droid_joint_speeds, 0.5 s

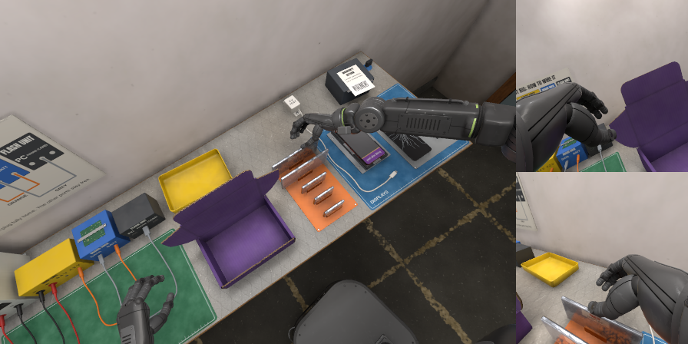R joints 48 58 -68 85 97 -18 21, 597 -246 149, 12 66 -74, 99 -8 10, 27, tips 12 20 105, 18 59 105, 3 59 106, -10 60 102, -23 61 92. L joints 33 79 -51 123 27 -14 71, 506 225 271, 37 -50 -78, -85 16 -50, 27, tips 13 -20 105, 18 -59 106, 3 -59 105, -10 -60 102, -23 -62 92. Torso joints 830. Base. Camera 341 44 808, 37 -20 -91, -67 -73 -11

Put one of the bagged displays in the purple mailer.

[-0.20, -0.19, 0.12, -0.23, 0.19, 0.05, -0.38, 0.67, 0.000, 0.000, 0.000, 0.000, 0.000, 0.000, 0.000, 0.000, 0.000, 0.000, 0.000, 0.000, 0.000, 0.000, 0.000, 0.00, 0.00, 0.00, 0.00, 0.00, 0.00, 0.00, 0.66, 0.000, 0.000, 0.000, 0.000, 0.000, 0.000, 0.000, 0.000, 0.000, 0.000, 0.000, 0.000, 0.000, 0.000, 0.000, 0.000, 0.000, 0.000, 0.000]
